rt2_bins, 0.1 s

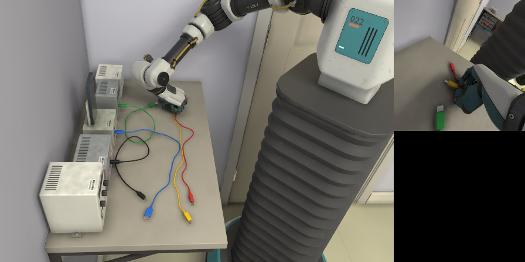R 112 -519 -3, -13 -15 -98, -75 66 0, 1, tips 18 35 106, 18 59 107, 6 44 74, -10 40 65, -21 39 59. Base. Camera 895 160 786, -62 -44 -65, -64 77 9

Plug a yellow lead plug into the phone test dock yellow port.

0 128 128 127 128 128 128 252 128 128 128 128 128 128 128 128 128 128 128 128 128 128 128 128 128 128
